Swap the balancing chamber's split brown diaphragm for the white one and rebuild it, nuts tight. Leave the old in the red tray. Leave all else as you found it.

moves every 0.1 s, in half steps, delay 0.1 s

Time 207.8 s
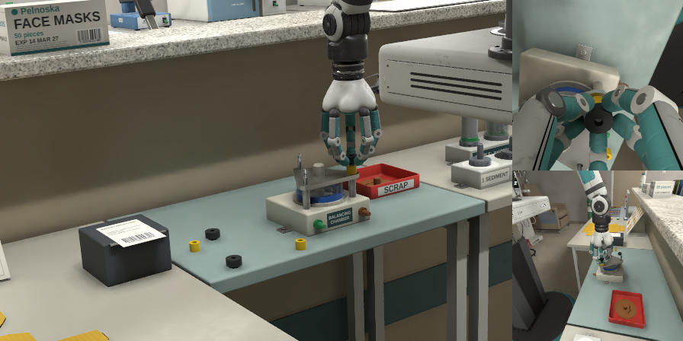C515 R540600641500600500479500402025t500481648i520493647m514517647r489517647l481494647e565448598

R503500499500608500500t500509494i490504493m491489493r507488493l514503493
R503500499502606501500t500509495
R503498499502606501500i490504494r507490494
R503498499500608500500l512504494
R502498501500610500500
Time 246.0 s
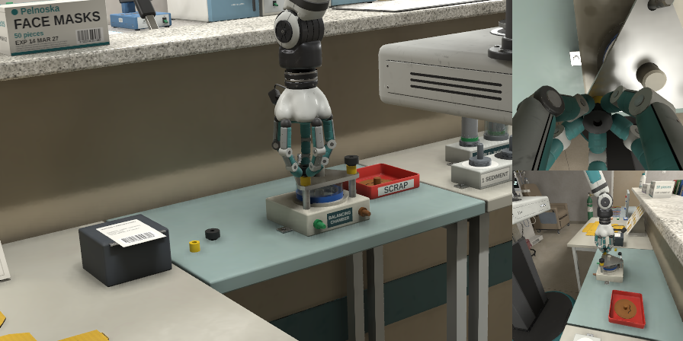C515 R517600626500600500586500450021t500482646i518494647m511515647r489515646l482494647e552449589

hold
R502500501500500500500
hold
Rt500508496m492491494r507491495l513503493
Rt500504498i494501497m496496497r503496498l507501497
R502498501500498500500t500499500i500500501m500500501r500500499l501500500
R503498499500490500500i501500500m500501500r500500499l500499500
R503500499500478500500t500499500m500501500r500500499l499500500
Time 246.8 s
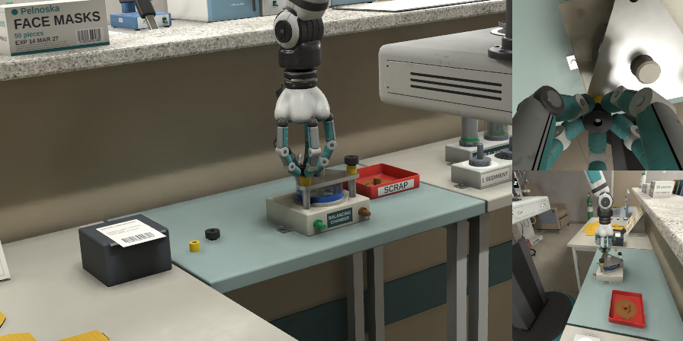C515 R517600626500600500582500442022t500481646i518494647m511516647r489516647l481494647e552449589

R503500499500452500500t500499500i501499499m500500499r500501500l499500499
R503500499500420500500t500498500m501501500r500501500l498500500
R504498499500398500500t500496500i504498500m503503500r498504500l496499500
R504498499500392500500m504503500
R502498501499392502500i503499500m503502500r499502500
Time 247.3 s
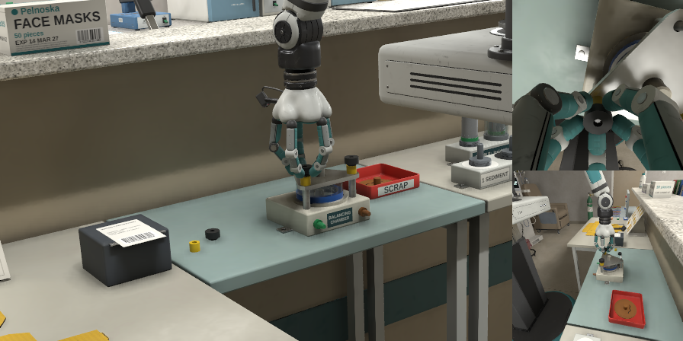C515 R517600626501600500600500494028t500478647i521493647m512518648r487518646l479493647e552449589

R503498499499390502500m501501499
R503498499500390500500
R503498499500392500500l500500499
R502498501500392500500
R504498501500392500500
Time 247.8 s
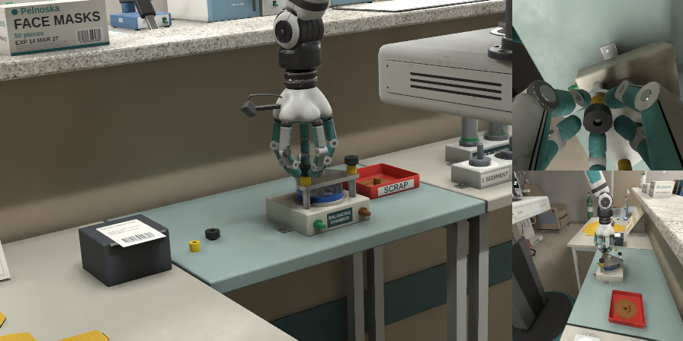C515 R517600626500600500567500575033t500476647i524492647m515520647r486520646l476492647e552449589

R503498499500390500500
R503498499500390500500
R503498499500392500500
R502498501500392500500
R502498501500392500500
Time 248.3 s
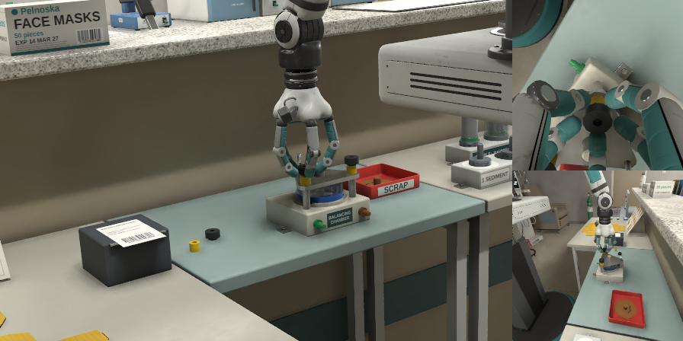C515 R517600626500600500464500593033t500476647i524492647m515520647r486520646l476492646e552449589

R503498499500390500500
R503500499500390500500
R503498499500392500500
R502498501500392500500
R503498499500390500500
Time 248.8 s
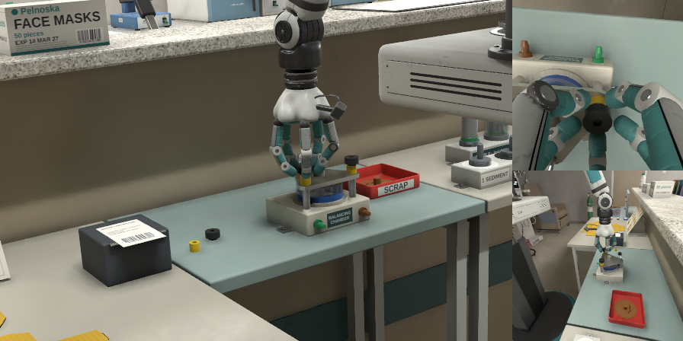C515 R517600626500600500404500529033t500476647i524492647m515520647r486520646l476492646e552449589

R503498499500390500500
R503498499500392500500
R502498501500392500500
R504498501500392500500
R504498499500392500500
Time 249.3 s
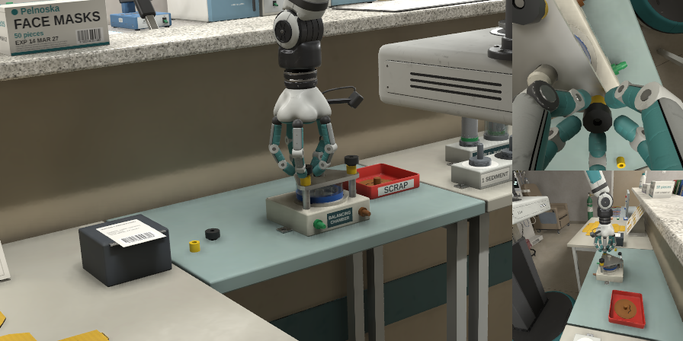C515 R517600626500600500430500428033t500476647i524492647m515520647r486520646l476492646e552449589

R503498499500390500500
R503498499500390500500
R503498499500392500500
R503498499500420500500
R502498501500462500500
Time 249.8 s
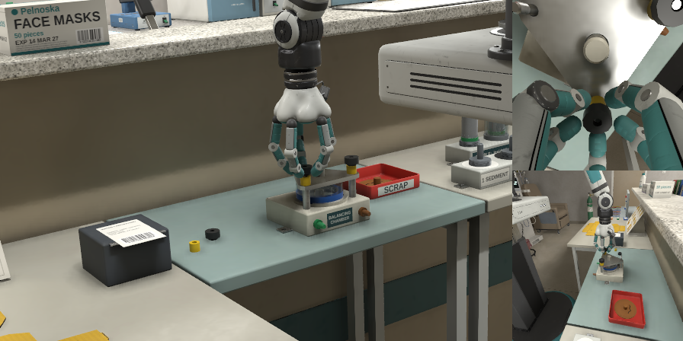C515 R518600626501600500523500403033t500476647i524492647m515520647r486520646l476492646e552449589

hold
hold
Ri499500500
Rt500504500i496501500m498497500r502497500l503501500
R503498499499504502500t500505500i495502500m497496500r503496500l504501500
R503498499499510502500t500505500i495502500
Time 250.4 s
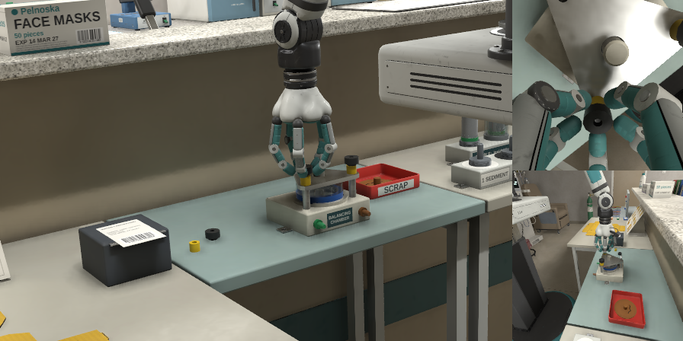C515 R517600626501600500539500408030t500478647i522493647m514519647r486519647l477493646e552449589

R503498499500522500500t500505500i495502500m497496500r503496500l504501500
R503500499500556500500t500500499i499500499m497496500r500500499l504501500
R503500499500588500500t500500499m500500499r500500499l504501500
R503500499500606500500t500503499i496502498m498498499r502497499l501501499
R503500499500610500500t500507498i491504497m495495497r505493497l505502497
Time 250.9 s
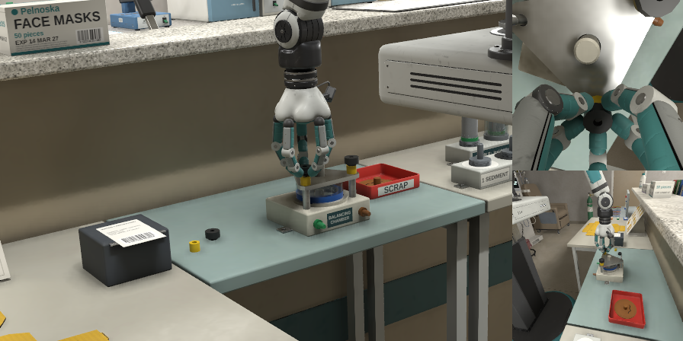C515 R517600626500600500491500400025t500480646i520493647m512516647r488517646l481494647e552449589

R503498499500610500500t500510496i487506494m492490494r507489494l510503494
R503498499500610500500t500510495i486506493m491489493r508489493l512503494
R503500499500610500500l512502494
R502498501500610500500
R502498501500610500500m492490494
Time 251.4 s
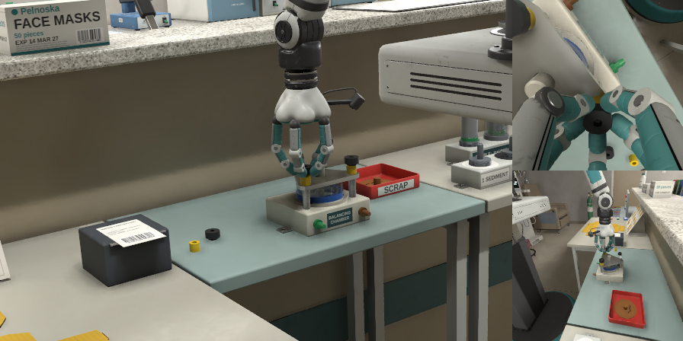C515 R518600626500600500411500455022t500482647i518493647m511515647r489515646l482495646e552449589

R502498501500610500500
R502498501500608500500
R502498501500608500500
R502498501502608501500
R502498501502606501500
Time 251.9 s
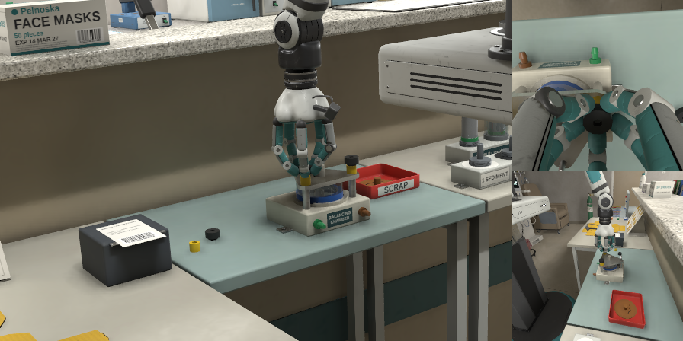C515 R517600626500600500414501551022t500482647i518493647m511515647r489515646l482495646e552449589

R502498501500604500500
R502498501500604500500
R502498501500606500500r509490493l512501494
R502498501502606501500
R503498499502604501500
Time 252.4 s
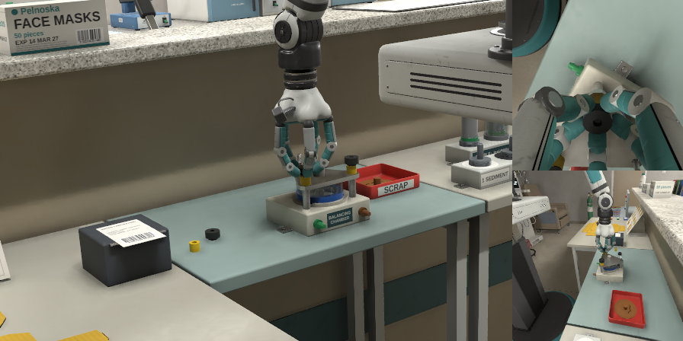C515 R517600626500600500493500600021t500482647i518493647m511515647r489515646l482494646e552449589

R503498499500604500500
R502498501499604502500
R504498501500604500500
R504498499500604500500
R503498499500604500500
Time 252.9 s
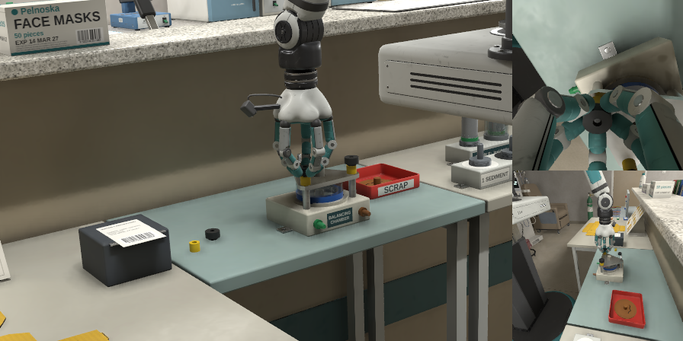C515 R517600626500600500571500570021t500482647i518493647m511515647r489515646l482494646e552449589

R503498499500604500500
R503498499500604500500
R503498499500604500500
R503498499500606500500
R503498499500592500500t500509496i488507493m491491493l512500494
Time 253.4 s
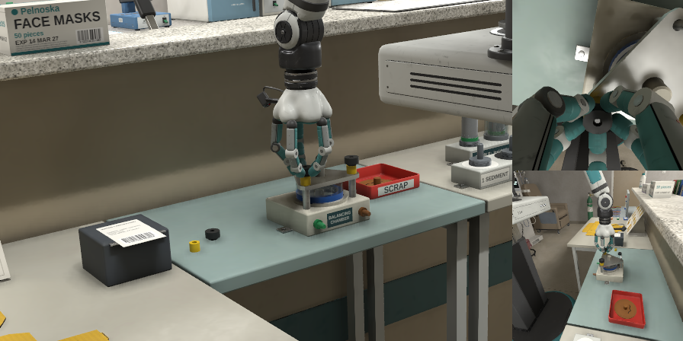C515 R517600626500600500596500473022t500482647i518493647m511515647r489515646l482494646e552449589

R503498499500554500500
Rt500508496i489506494m492492494r509490494l511500495
Rt500506497i491505496m494494496r508493495l508499496
hold
Rt500504498i494503497m496496497r505495497l506500498
R503498499500498500500t500501499i498501499m499499499r501499499l501500499
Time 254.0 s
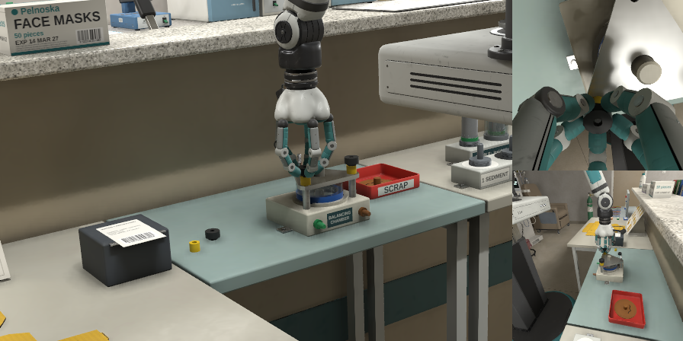C515 R517600626500600500582500443022t500481647i519494647m511515647r489515646l482493646e552449589

R503498499500494500500t500499500i500500499m500501500r499500500l499500500
R503498499500484500500r500501500
R503500499500466500500i501500500m500501500r500501500l499500500
R503500499500434500500t500499500m501501500l499500500
R503498499500406500500t500496500i503499500m503503500r498503500l497499500
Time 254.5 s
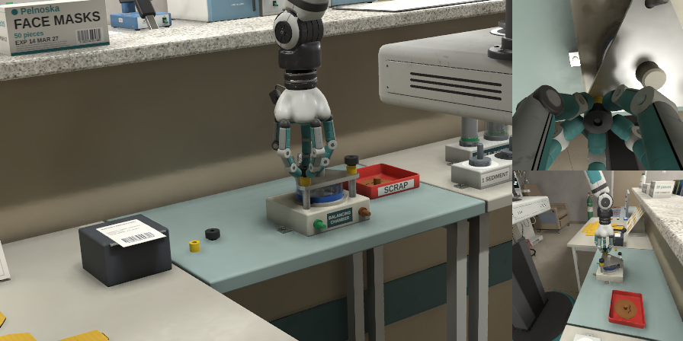C515 R517600626500600500591500459026t500480647i520493647m512517647r487517647l480493646e552449589

R504498501500394500500t500496500i504498500r498504500
R504498501500392500500r498503500
R502498501499390502500i502499500r500501500
R503498499499390502500
R503498499500392500500t500500499
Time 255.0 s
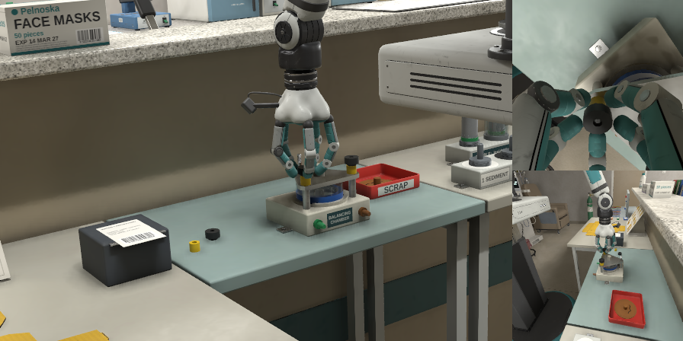C515 R517600626500600500590500544033t500475647i524492647m514520647r485520647l478492646e552449589

R503498499500392500500l499500500
R502498501500390500500
R502498501500390500500i500501499
R503498499500392500500
R503498499500392500500
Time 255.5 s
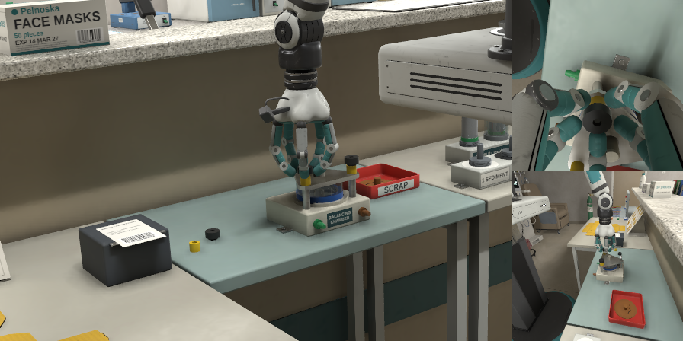C515 R517600626500600500511500599033t500476646i524492647m514520647r486520647l477492646e552449589

R503498499500392500500
R502498501500390500500
R502498501500390500500
R504498499500392500500
R504498499500392500500
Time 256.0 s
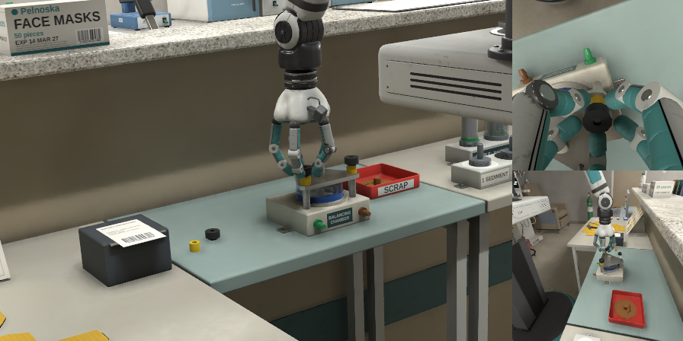C515 R517600626500600500416500555033t500476646i524493646m514520647r486520647l477492646e552449589

R503498499500392500500
R502498501500390500500
R502500501500390500500
R503498499500392500500
R503498499500392500500
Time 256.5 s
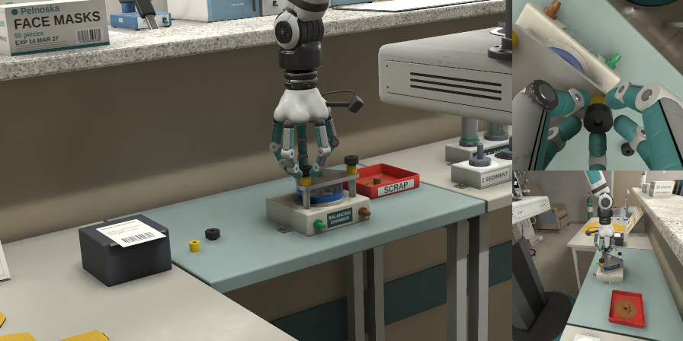C515 R518600626500600500409500459033t500476646i524493646m514520647r486520647l477492646e552449589

R503498499500390500500
R503498499500390500500
R503498499500392500500
R502498501500392500500
R502498501500392500500
